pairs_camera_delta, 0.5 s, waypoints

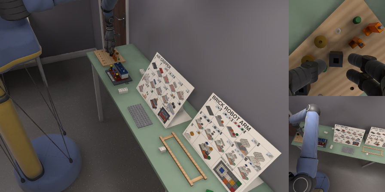R -277 -389 1877, -3 76 64, -34 60 -73, 36, tips 0 -30 177, 15 28 178, -15 28 178. Base. Camera 1004, 4 -76 -65

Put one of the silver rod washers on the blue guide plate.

position x=-1 y=+21 z=+19 rotation rx=+0.1 ry=-0.9 rz=-0.5 grip=+1 thumb thumb_x=+0 thumb_y=-1 thumb_z=+1 index index_x=+0 index_y=+0 index_z=+0 middle middle_x=+0 middle_y=+0 middle_z=+0 | base forward=+0 left=+0 turn_left=+0.0
